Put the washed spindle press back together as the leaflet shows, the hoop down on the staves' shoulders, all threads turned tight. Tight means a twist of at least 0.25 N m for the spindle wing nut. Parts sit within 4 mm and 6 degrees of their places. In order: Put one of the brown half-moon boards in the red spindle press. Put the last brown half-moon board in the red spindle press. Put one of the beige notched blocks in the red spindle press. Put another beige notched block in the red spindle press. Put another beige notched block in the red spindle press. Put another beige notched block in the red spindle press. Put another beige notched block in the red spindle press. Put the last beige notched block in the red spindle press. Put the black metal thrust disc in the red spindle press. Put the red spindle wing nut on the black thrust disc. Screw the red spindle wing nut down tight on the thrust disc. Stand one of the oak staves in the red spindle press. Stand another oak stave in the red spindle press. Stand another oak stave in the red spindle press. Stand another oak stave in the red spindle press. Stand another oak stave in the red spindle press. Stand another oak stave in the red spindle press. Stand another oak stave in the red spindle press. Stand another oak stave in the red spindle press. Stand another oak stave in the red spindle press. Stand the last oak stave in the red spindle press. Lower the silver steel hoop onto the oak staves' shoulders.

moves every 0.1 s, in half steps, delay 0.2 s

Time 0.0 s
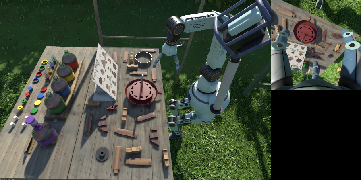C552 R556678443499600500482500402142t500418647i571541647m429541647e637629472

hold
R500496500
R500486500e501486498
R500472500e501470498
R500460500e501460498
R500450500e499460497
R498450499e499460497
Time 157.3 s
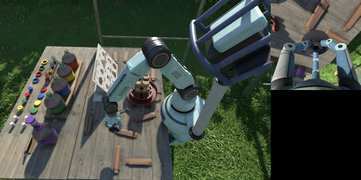C552 R477741370503600498484499401030t500478645i520512645m480511645e528615388

R543448585501518498500
R544456592501512498500
R544460597501508498500
R543462599501506498500
R541464598501504498500
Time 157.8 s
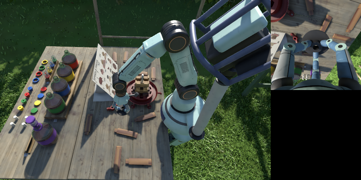C552 R490727393504600498466499406030t500478645i520512645m480511645e546603400

R541464598503504499500
R542462601503506499500
R543462599501506498500
R541462598501506498500
R541464600503504499500
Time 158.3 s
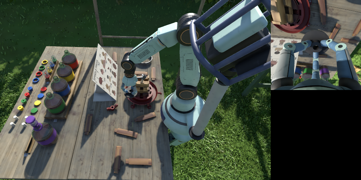C552 R502717420504600497461499408030t500478645i520512645m480511645e561598406

R541468598502508501500
R542474596502514501500
R542488592504526502500
R542506583505540503500
R538522567505546503500
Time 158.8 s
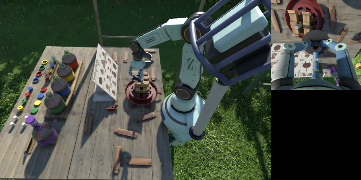C552 R514709446503600497452499413030t500478645i520512645m480511645e569597406

R531532551505544503500
R522532533504534502500
R510524516502520501500
R504514506503508499500
Ri473486483m528486483
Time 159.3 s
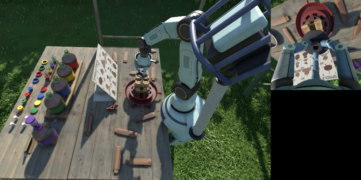C552 R522716461499600499424499435030t500478645i519512645m480511645e566597411

hold
hold
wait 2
R501500498
R504506497501500503500
R504510497
